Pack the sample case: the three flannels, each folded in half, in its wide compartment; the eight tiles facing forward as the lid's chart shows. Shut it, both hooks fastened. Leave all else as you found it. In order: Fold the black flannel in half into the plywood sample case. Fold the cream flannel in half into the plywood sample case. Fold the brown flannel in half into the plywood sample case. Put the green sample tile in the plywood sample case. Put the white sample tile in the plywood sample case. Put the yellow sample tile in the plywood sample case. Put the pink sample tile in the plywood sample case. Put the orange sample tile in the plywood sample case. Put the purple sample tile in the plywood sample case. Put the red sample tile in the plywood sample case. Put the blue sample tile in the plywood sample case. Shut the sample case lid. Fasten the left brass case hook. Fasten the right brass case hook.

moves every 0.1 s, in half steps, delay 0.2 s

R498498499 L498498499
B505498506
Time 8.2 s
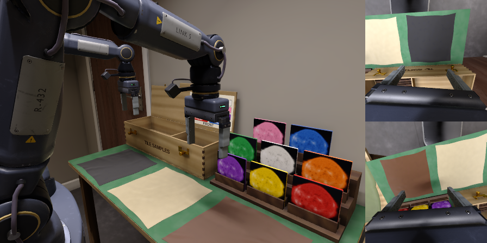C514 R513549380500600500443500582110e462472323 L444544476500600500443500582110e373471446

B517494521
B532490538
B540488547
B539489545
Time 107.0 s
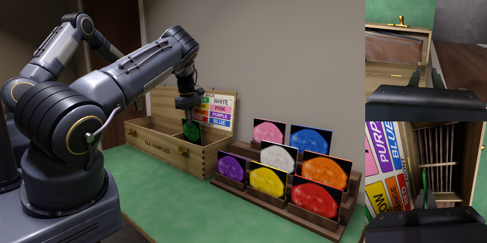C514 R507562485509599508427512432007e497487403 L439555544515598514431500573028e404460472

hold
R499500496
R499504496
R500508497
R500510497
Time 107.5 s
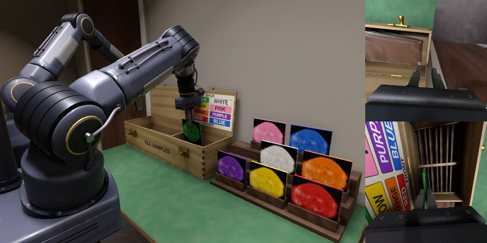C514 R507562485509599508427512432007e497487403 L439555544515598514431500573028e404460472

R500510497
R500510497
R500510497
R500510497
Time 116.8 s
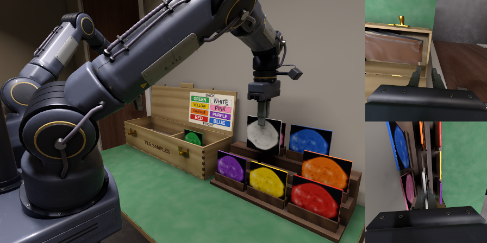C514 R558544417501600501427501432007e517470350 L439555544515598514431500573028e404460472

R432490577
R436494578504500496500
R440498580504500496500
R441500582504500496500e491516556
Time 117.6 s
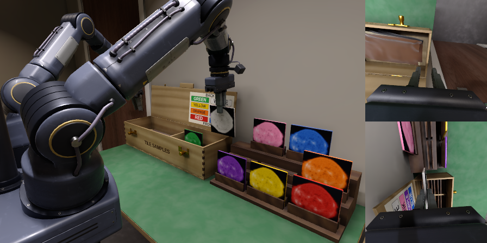C514 R533541450506600505427508432007e510469370 L439555544515598514431500573028e404460472

R482530543
R490542531
R498550515501500499500
R501554504501500499504
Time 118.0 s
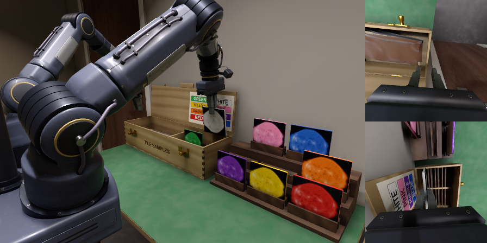C514 R528546461509599507427511432007e508472380 L439555544515598514431500573028e404460472

R509568495
R513580491501500504504
R518588484 L506500498501500501500
R518566481500502506504
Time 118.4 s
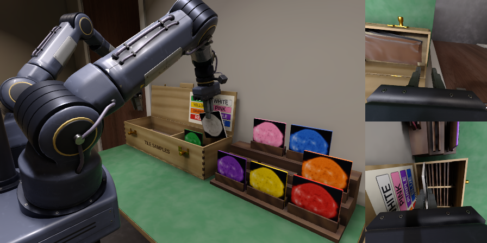C514 R525551465512599508428514432007e507475384 L438555544516598514431500573028e404460472

R515538478497502500500 L499494496
R517536477
hold
hold
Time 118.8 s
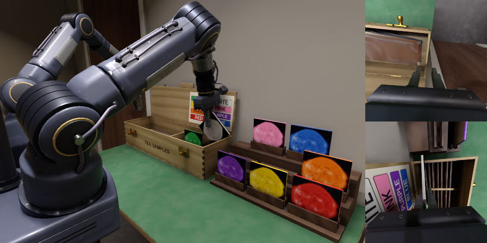C514 R526560466510599510429514431007e509478385 L438556545515598515431500573028e404460472

hold
hold
hold
hold
hold
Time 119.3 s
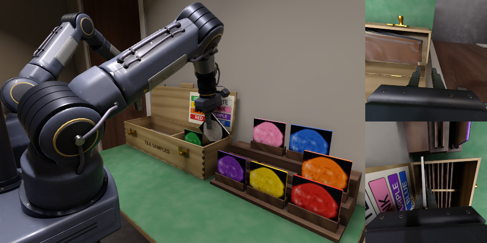C514 R526561465509599511429514431007e510479384 L439555544515598514431500573028e404460471

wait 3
R509512484
R506508486
R502502490
R498494494
R496482493
R495470494
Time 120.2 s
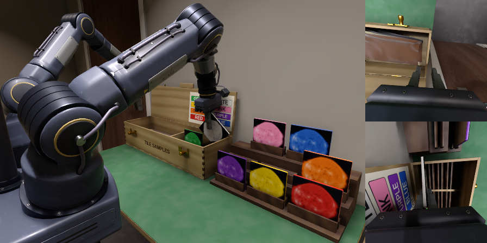C514 R526561465509599509428513432007e509479385 L439555544515598514432500573028e404460471

R492456494497500503500
R491452490
R489456488497500503500
R492466488497500503500 L500498497
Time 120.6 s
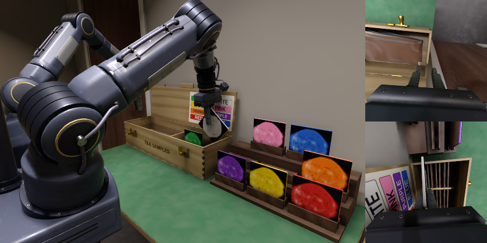C514 R525555464508599507427511432007e508477385 L439555544515598514431500573028e404460471

R495482494
hold
hold
R500498497
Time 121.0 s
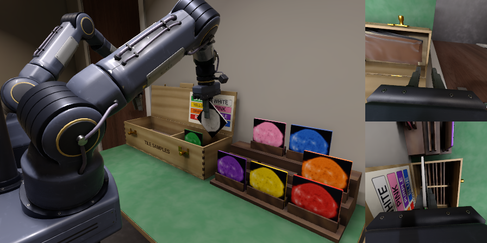C514 R524549463507600506427509432007e507474384 L439555544515598514431500573028e404460471

hold
hold
R502498496
hold
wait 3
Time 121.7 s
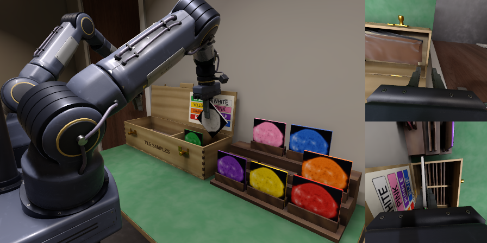C514 R524549463507600506427509432007e507474384 L439555544515598514431500573028e404460471

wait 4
R498498494505500506500e513508488
R496496493511498512500
R498494489514498519500
R496492490518498524500
R496494490520498525500
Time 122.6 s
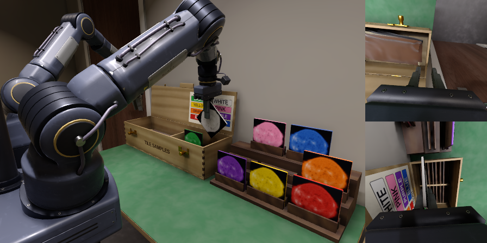C514 R524549462501599510427508432007e509475381 L439555544515598514431500573028e404460471

R495496491521498527500
R496494493523498525500
R499494493523498525500
R499494493521500524500
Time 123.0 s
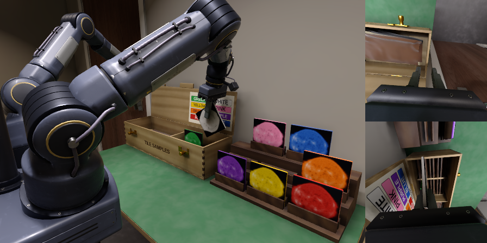C514 R523548461483595524427504432007e515477372 L439555544515598514431500573028e404460471

R499496493523500525500
R496498493523498525500
R499500493523498525500
R500498494521500524500
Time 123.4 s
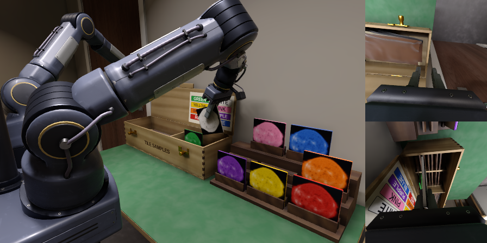C514 R523548460467586539427502432007e521482364 L439555544515598514431500573028e404460471

R500498494521500524500
R500498494517500519500
R500500494513500512500
R500498497508500506500
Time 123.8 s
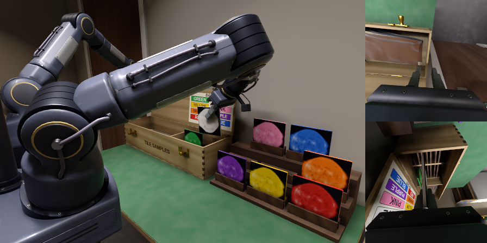C514 R523548459453572550427500432007e526490356 L439555544515598515431500573028e404460471

hold
hold
hold
hold
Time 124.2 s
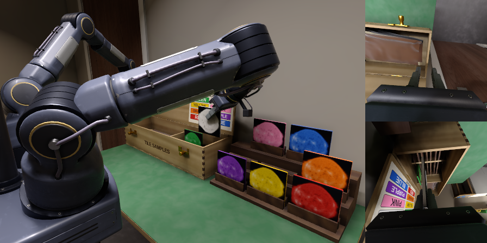C514 R523548459450568554427500432007e528494354 L439555544515598515431500573028e404460471

hold
R496498498
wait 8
R499500499
R499504499
R499508499
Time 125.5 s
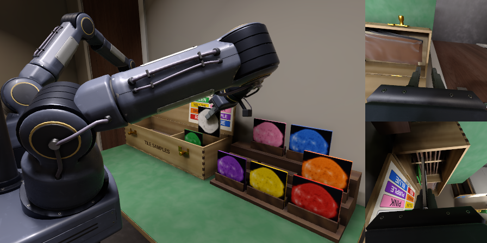C514 R523548459450568554427500432007e528494354 L439555544515598515431500573028e404460471

R499510499
R499510499
R497510497
R497510497
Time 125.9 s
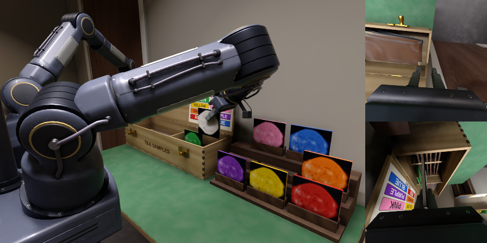C514 R523550459450568554427500432007e528495354 L439555544515598515431500573028e404460471

R499510499
R499510499
R499510499
R497510497
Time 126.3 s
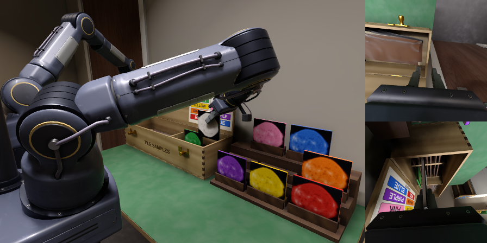C514 R523552459450568554427500432007e529496354 L439555544515598515431500573028e404460471

R499510499
R499510499
R500510497
R500510497
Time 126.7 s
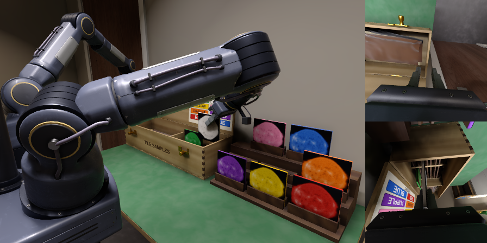C514 R523555459450568554427500432007e529498354 L439555544515598515431500573028e404460471

R499510499
R499510499
R497510497e504516502
R497510497
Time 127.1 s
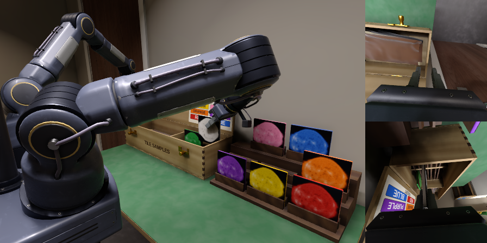C514 R523557459450568554427500432007e529499354 L439555544515598515431500573028e404460471

R499510499
R499510499
R499510499
R499510499
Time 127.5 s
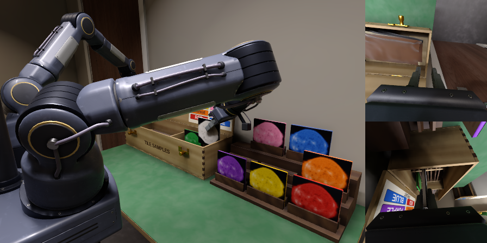C514 R523560459450568554427500432007e530501354 L439555544515598515431500573028e404460471

R499510499
R499510499
R499508499
R499508499
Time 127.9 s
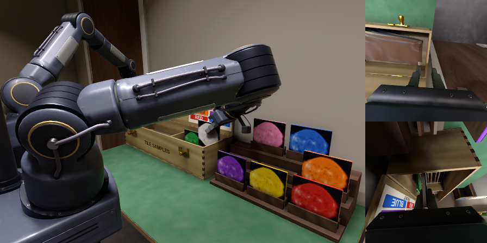C514 R523563459450568554427500432007e530503354 L439555544515598515431500573028e404460471

R500510497
R500512497
R499510499
R499510499
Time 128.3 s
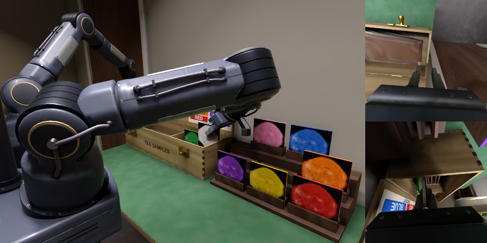C514 R523565459450568554427500432007e530504355 L439555544515598515431500573028e404460471

R499510499
R500510497
R499508499
R499510499
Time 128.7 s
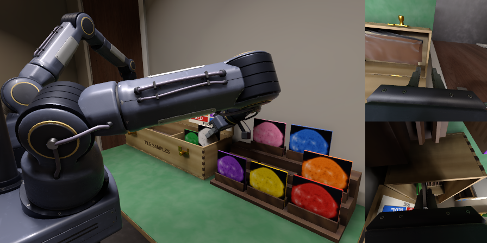C514 R523567459450568554427500432007e530505355 L439555544515598515431500573028e404460471

R499510499
R499510499
R499508499
R499510499
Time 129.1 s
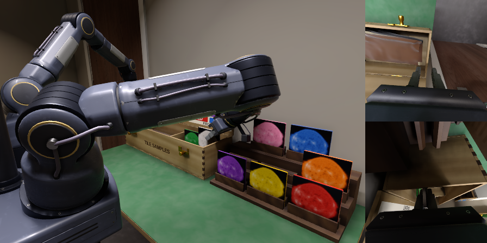C514 R523570459450568554427500432007e531507355 L439555544515598515431500573028e404460471

R500510497
R497510497
R497510497
R497510497
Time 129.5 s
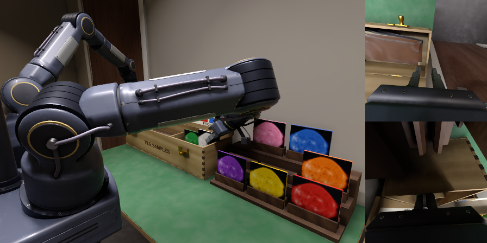C514 R523572459450568554427500432007e531508355 L439555544515598515431500573028e404460471

R499510499
R499506499
R499502499
hold
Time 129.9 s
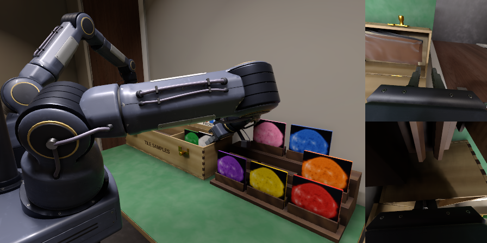C514 R523575459450568554427500432007e531510356 L439555544515598515431500573028e404460471

hold
R499498499500500500515
hold
hold
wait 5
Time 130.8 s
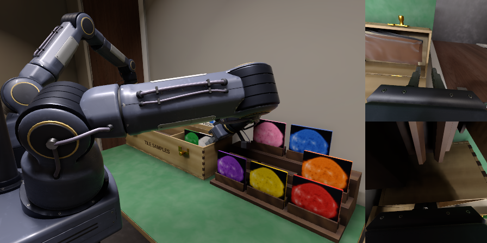C514 R523575459450568554427500432007e531510356 L439555544515598515431500573028e404460471

hold
hold
hold
hold
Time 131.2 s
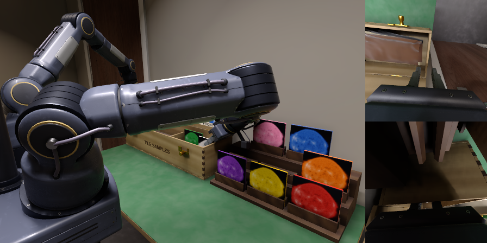C514 R523575459450568554427500432022e531510356 L439555544515598515431500573028e404460471

R497498500493500495500
R497498500488500489500
R496496504483500483500
R494498502480500480500
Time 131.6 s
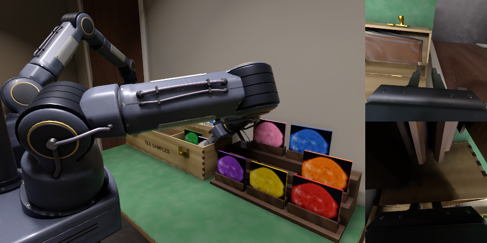C514 R523576459451569553427500432022e531509356 L439555544515598515431500573028e404460471

R494496502477500477500
R497496500476500476500
R497498500476500476500
R499500499477500477500
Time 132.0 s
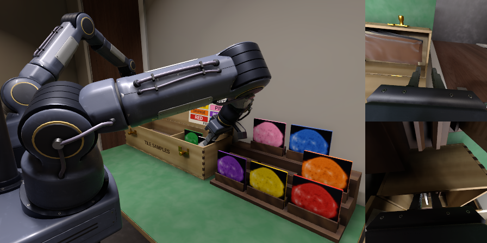C514 R522575459461582542427500432022e528500363 L439555544515598515431500573028e404460471

R500500497476500479500
R502500496474500477500
R502502496476500476500
R502500496476500476500
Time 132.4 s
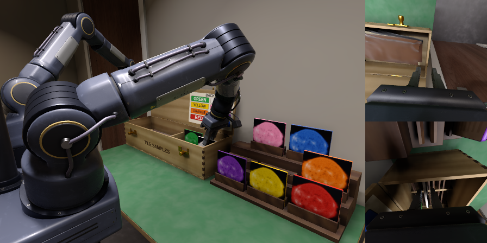C514 R522575460474593527427500432022e522491372 L439555544515598515431500573028e404460471

R502500493476500476500
R500498494477500477500
R502498496481500482500
R502498496487500488500
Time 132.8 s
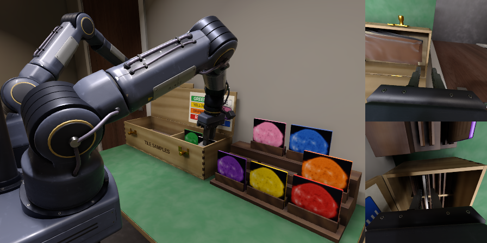C514 R523576459491599510427500432022e515486382 L439555544515598515431500573028e404460471

R502500496493500493500
R500500497497500497500
hold
R500498497
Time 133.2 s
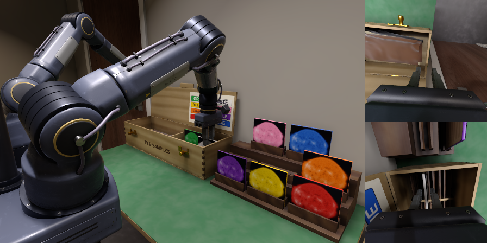C514 R523576459500600500427500432022e510485388 L439555544515598515431500573028e404460471

hold
hold
hold
R499500496
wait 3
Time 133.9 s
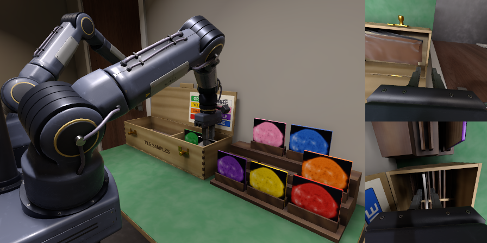C514 R523576458500600500427500432022e510485388 L439555544515598514431500573028e404460471

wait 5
R500498497500500500493
hold
hold
hold
R499498499500500500494
hold
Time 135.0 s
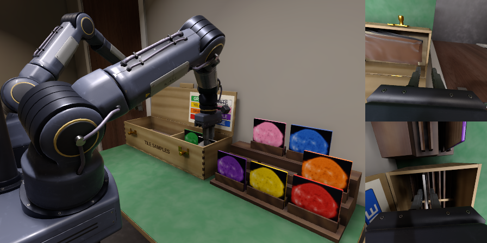C514 R523576458500600500427500432015e510485388 L439555544515598515431500573028e404460471

R499498499500500500497
hold
hold
hold
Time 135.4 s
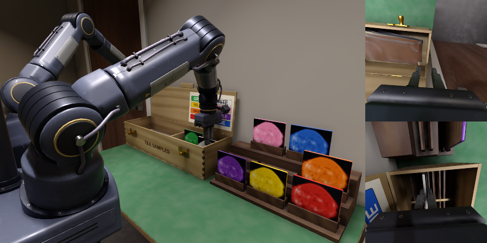C514 R523576458500600500427500432007e510485388 L439555544515598515431500573028e404460471

R500490497
R500478497
R499466499e500492492
R499460499
R500460497
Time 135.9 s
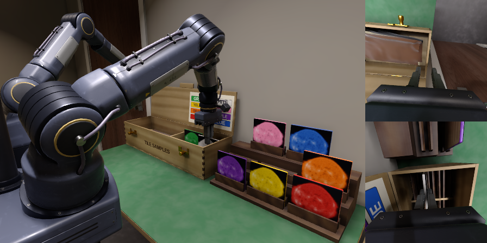C514 R523573458500600500427500432007e510484387 L439555544515598514431500573028e404460471

R500462497
R499466499
R501468499
R508474506504500496500
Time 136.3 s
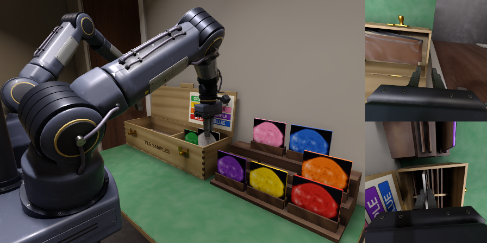C514 R523566458500600500427500432007e510481386 L439555544515598514431500573028e404460471

R516478512510500491500
R519488515511500488500
R518498514509500489500
R512510511507498493500
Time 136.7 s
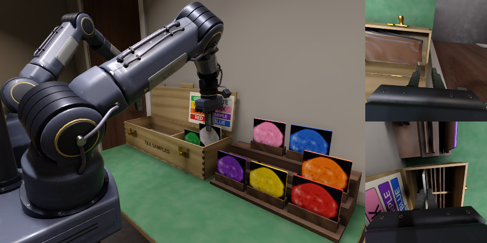C514 R526561460504600504427506432007e509478385 L439555544515598514431500573028e404460471

R507512505504500496500
R501508499503500497500
hold
hold
